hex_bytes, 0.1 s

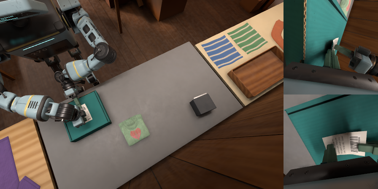R -331 869 143, 8 100 -2, -46 5 88, 0. L -368 861 223, 41 46 -79, 22 -89 -40, 0. Base. Camera 956, 2 94 34, 100 -2 0

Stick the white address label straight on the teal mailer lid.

800800800800800800FC4800800800800800800E79800800800
